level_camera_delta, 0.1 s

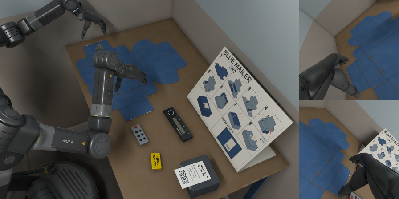R -85 936 831, -6 100 -2, 86 6 51, 96, tips 15 -12 123, 21 106 124, 4 106 125, -13 107 122, -28 104 102. L -283 958 1195, -11 99 -6, -88 -12 -47, 96, tips 15 12 123, 21 -106 124, 4 -106 125, -13 -107 122, -28 -104 102. Base. Camera 1941, 0 78 62, 100 0 0

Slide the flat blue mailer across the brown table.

R502519486495504505500t500500500 L500500500500500500500 B500500500
